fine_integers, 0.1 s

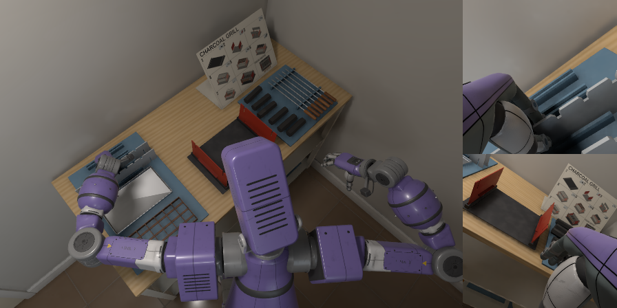R 320 -292 252, 0 0 -100, 82 57 0, 96, tips 15 -12 123, 21 106 124, 4 106 125, -13 107 122. L 489 556 63, -1 0 -100, -78 -62 0, 0, tips 15 -38 124, 23 -51 125, 7 -51 125, -10 -40 63. Base. Camera -72 115 1222, 46 -4 -89, -6 -100 1
31972,-29211,25195,-14607,-27749,-39,9600,1493,-1202,12307,2112,10564,12424,394,10633,12532,-1255,10668,12163,48902,55559,6275,28279,-13655,-84,0,1521,-3816,12387,2270,-5093,12543,712,-5107,12485,-978,-4050,6322,0,0,0

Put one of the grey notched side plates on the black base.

31944,-29225,25198,-14607,-27750,-42,9600,1492,-1200,12307,2112,10562,12425,393,10631,12533,-1256,10666,12164,48889,55557,6409,28280,-13655,-85,0,1720,-5911,11539,2013,-3907,12053,507,-4059,11986,-979,-4051,6115,-1,-6,0
